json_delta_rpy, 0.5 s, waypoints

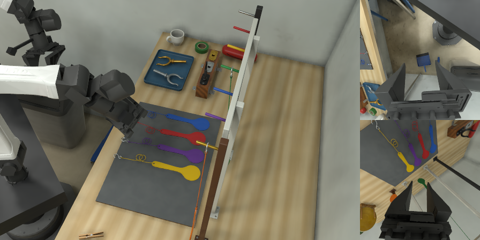R 417 -439 265, 60 -16 -78, 80 20 57, 36. L 279 34 111, -1 -38 -92, -62 73 -30, 75. Camera 136 -1046 1080, 37 51 -78, 84 -54 4

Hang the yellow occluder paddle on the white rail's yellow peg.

{"right": {"position": {"x": -29.7, "y": 41.9, "z": -122.2}, "rotation": {"roll": 1.0, "pitch": 21.4, "yaw": 25.1}}, "left": {"position": {"x": 0.1, "y": 0.1, "z": 0.0}}}
